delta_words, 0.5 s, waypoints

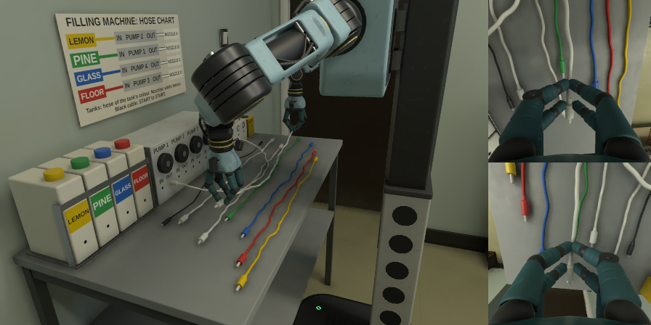R 192 412 1411, -2 100 -4, -96 0 28, 0, tips 19 -2 131, 19 8 131, -19 12 130, -19 -11 130. L -65 412 812, 2 100 5, 86 0 -52, 0, tips 18 4 132, 19 -6 132, -19 -12 131, -19 11 130. Base. Camera 501, -2 37 93, 100 5 0

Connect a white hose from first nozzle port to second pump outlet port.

R left 98 up 19 near 22 ccw 38 open 1t500532474i500455459m500456464r500543463 L left 50 up 20 away 100 cw 37t500466473i500545456m500544462r500457463 B500500500
